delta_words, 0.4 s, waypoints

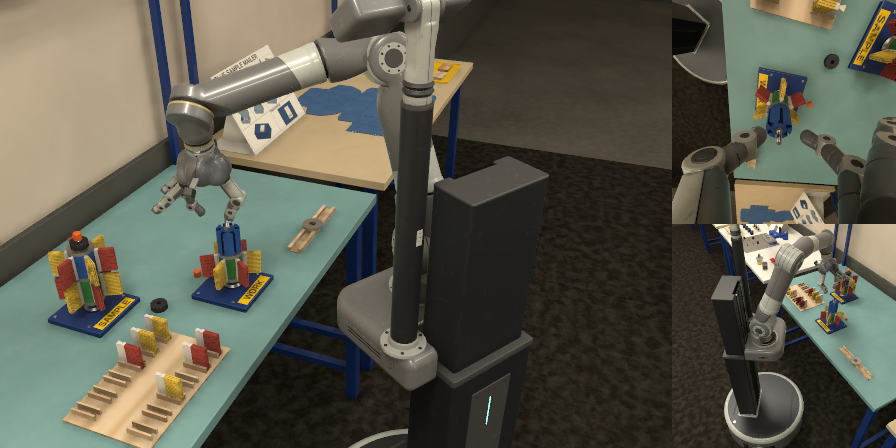R -277 733 1291, 2 96 26, -97 -4 22, 45, tips 0 -36 176, 30 121 160, 0 32 178, -30 125 157. Base. Camera 986, 0 51 86, 100 1 0

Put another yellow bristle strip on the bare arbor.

R left 25 down 16 near 101 ccw 24 tipleft 1 close 21t500510499i500503497m500489499r500499501
